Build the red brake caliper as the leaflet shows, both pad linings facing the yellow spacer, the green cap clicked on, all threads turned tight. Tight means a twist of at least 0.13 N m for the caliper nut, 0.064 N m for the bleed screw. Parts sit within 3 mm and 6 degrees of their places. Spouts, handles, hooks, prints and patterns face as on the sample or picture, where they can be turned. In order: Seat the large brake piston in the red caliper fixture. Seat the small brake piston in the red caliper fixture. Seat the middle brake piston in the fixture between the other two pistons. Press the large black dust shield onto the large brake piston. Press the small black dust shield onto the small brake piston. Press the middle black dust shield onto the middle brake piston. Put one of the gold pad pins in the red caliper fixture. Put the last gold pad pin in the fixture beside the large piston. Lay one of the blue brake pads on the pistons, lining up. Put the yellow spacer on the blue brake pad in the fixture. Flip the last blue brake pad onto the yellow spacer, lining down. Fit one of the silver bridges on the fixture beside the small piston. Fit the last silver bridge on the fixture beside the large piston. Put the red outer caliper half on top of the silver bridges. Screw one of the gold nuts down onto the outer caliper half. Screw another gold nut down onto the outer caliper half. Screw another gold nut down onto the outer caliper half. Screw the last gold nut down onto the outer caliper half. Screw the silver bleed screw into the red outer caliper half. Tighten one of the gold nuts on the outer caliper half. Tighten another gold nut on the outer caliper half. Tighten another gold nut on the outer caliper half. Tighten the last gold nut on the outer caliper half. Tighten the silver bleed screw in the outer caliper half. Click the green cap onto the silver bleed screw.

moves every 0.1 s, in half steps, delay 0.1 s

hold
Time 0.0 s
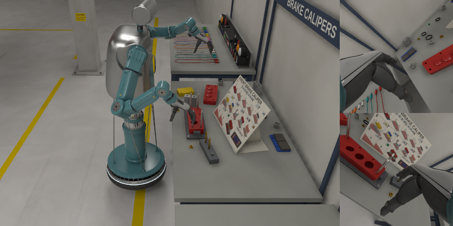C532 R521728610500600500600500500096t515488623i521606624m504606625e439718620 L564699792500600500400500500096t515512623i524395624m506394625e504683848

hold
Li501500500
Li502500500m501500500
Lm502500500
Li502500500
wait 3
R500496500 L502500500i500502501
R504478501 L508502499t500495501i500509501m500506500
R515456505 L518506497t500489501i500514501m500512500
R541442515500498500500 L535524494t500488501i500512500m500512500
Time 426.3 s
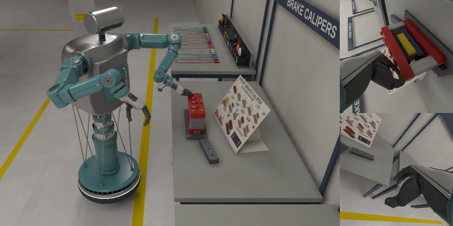C532 R469684541500600500594500467059t515510625i524584625m506584625e381665561 L537724678582545536460500592009t515471624i516437626m506457574e511664741

Lt500496500i500503499
Lt500501500i500503499
Lt502485495i503518493m500500499
Lt504469486i507533484m501500497
Lt506458477i509542473
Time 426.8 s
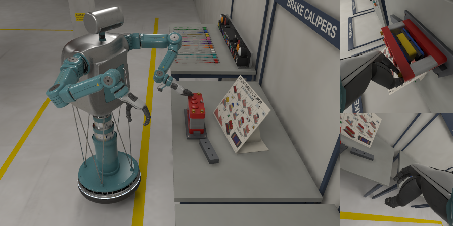C532 R469684541500600500594500467059t515510625i524584625m506584625e381665561 L537723678582545536460500592004t515468624i516442625m506456573e511664741

L498502501501506502500i509540474m500500497
L497502503501514502500i509541474m500500497
L498502504500520500500m500500497
L498502504500526500500m500500497e496504552
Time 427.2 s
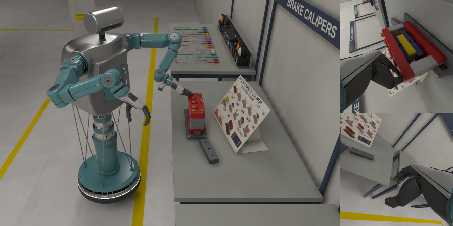C532 R469684541500600500594500467059t515510625i524584625m506584625e381665561 L537723678585545529468500595002t515466623i516441625m506456569e511663745

L498502504501530502500e493512568
L498502504500534503500t505462479i510542473m500500497e488516577
L500502503498536501500
L500502503500538500500
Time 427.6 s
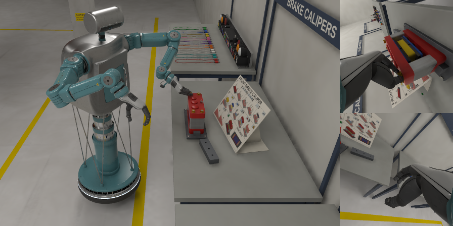C532 R469684541500600500594500467059t515510625i524584625m506584625e381665561 L537723679588546509490500599002t517465623i516440626m507456566e509665760

L500502503500538500500t503463480m500500497e477508570
L500502503500538500500
L501502502500538500500
L500502500500536500500t502466482i510545472m500499498
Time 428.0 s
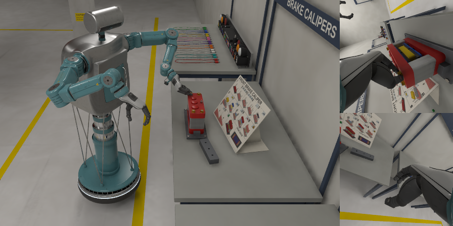C532 R469684541500600500594500467059t515510625i524584625m506584625e381664561 L537723679588545488514499599001t518463622i515439626m507456564e505666773

L500504500500532500500
L500504500498530501500
L499502498498522501500t501466483i511546470
hold
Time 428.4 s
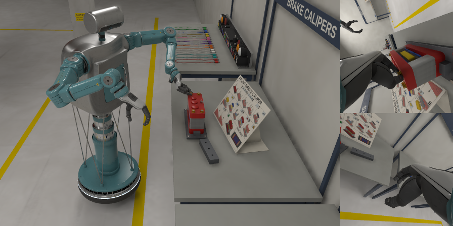C532 R469684541500600500594500467059t515510625i524584625m506584625e381664561 L537723680585545472532500595001t518463622i515439626m507455562e501666779

L499502496500506500500
hold
hold
Lt500473488i508537480
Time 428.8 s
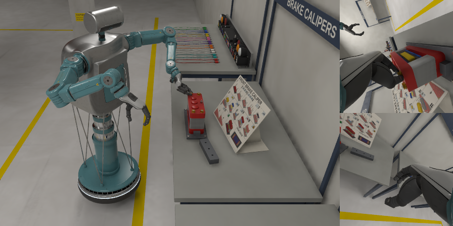C532 R469684541500600500594500467059t515510625i524584625m506584625e381664561 L537723679584545471533499594002t518464623i515439626m507455562e501666779

L499500496t499490497i502514496
Lt500501500i500499500
Li500498500
Lt500501500i500498500
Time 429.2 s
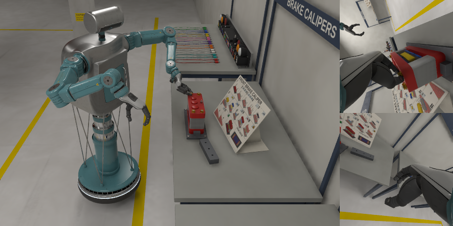C532 R469684541500600500594500467059t515510625i524584625m506584625e381664561 L537723679584545470533499594005t517466623i515438626m507455562e501666779

Lt501501500i500498500
Lt500504500i499494500m500500502
L503498500t499510500i500492499m500503504
L507486505t498512501m500500505
